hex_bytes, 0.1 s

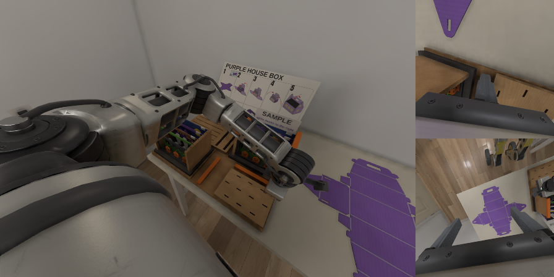R 437 56 -77, 0 100 0, -73 0 68, 110. L 228 456 226, 18 95 25, -56 31 -77, 0. Base. Head 43 45. Camera 483, 0 71 71, 100 0 0

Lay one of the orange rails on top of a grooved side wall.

8008008008008008000007A0801801800800800FFF800800800800800
